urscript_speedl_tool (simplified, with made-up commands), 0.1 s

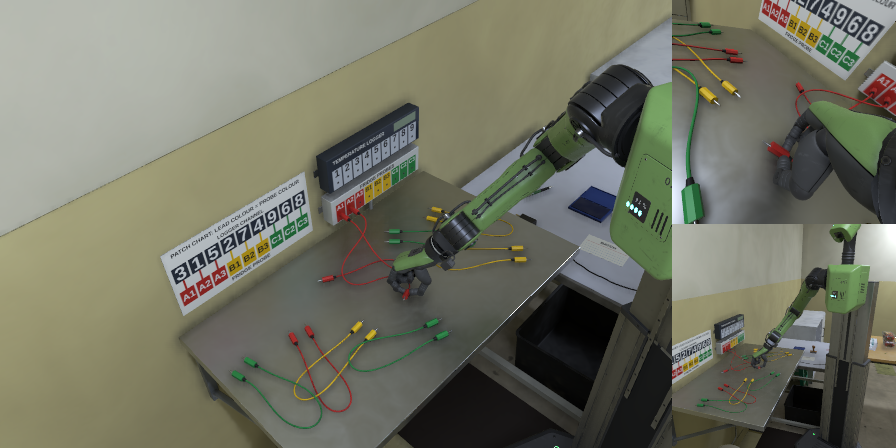R 87 1023 928, -6 99 -16, -92 0 40, 1, tips 18 35 106, 19 57 109, 7 45 63, -11 43 56. Base. Camera 1030, -5 65 76, 100 8 0

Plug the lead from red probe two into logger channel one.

speedl(in_tool([-0.008, -0.001, 0.006, 0.00, 0.00, 0.00]), a=5)
rq_move(255)
set_thumb([0.000, 0.000, 0.000])
set_index([0.000, 0.000, 0.000])
set_middle([0.000, 0.000, 0.000])
set_ring([0.000, 0.000, 0.000])
set_base([0.000, 0.000, 0.00])
